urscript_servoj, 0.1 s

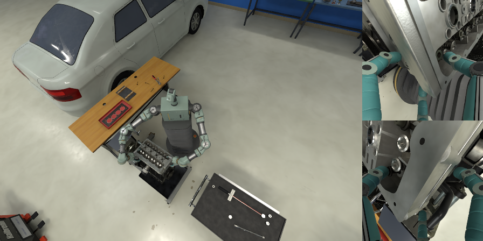R joints 68 60 -80 63 149 -129 87, 402 -472 891, -45 28 -85, 66 -53 -53, 121, tips 0 -72 146, 58 33 147, -58 34 147. L joints 70 16 -92 75 134 -68 123, 462 -85 876, -32 -62 -72, -39 -61 69, 83, tips 0 49 147, 43 -25 146, -43 -25 147. Torso joints 412. Base. Camera 906 166 2515, -49 -7 -87, 0 100 -9
servoj([1.1808, 1.0527, -1.3992, 1.1060, 2.5963, -2.2545, 1.5164]) # right
rq_move(37) # right
set_thumb([0.000, -0.072, 0.146]) # right
set_index([0.058, 0.033, 0.147]) # right
set_middle([-0.058, 0.034, 0.147]) # right
servoj([1.2265, 0.2733, -1.6053, 1.3153, 2.3383, -1.1847, 2.1413]) # left
rq_move(106) # left
set_thumb([0.000, 0.049, 0.147]) # left
set_index([0.043, -0.025, 0.146]) # left
set_middle([-0.043, -0.025, 0.147]) # left
set_torso([0.412])
set_base([0.000, 0.000, 0.0000])

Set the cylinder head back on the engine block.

servoj([1.2141, 1.0566, -1.4046, 1.1067, 2.6058, -2.2765, 1.5341]) # right
rq_move(46) # right
set_thumb([0.000, -0.065, 0.146]) # right
set_middle([-0.059, 0.034, 0.147]) # right
servoj([1.2500, 0.3019, -1.5972, 1.3331, 2.3649, -1.2112, 2.1482]) # left
set_thumb([0.000, 0.050, 0.147]) # left
set_middle([-0.044, -0.025, 0.147]) # left
set_base([0.000, 0.000, -0.0001])
